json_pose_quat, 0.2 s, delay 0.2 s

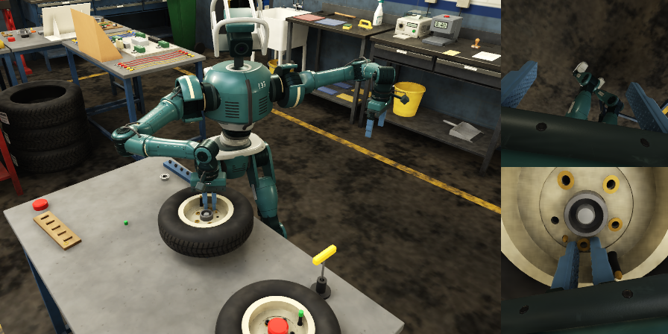R 448 -254 109, 0 0 -100, -32 -95 0, 15. L 373 428 245, 0 0 -100, 52 -85 0, 110. Base. Camera 1487 -519 922, -79 31 -53, 36 93 1
{"right": {"position": [0.448, -0.254, 0.109], "rotation": [0.001, -0.987, 0.161, -0.001], "gripper": 0.015}, "left": {"position": [0.373, 0.428, 0.245], "rotation": [0.001, -0.963, -0.271, -0.001], "gripper": 0.110}, "base": [0.000, 0.000, 0.000]}

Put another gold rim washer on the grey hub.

{"right": {"position": [0.448, -0.254, 0.103], "gripper": 0.019}}
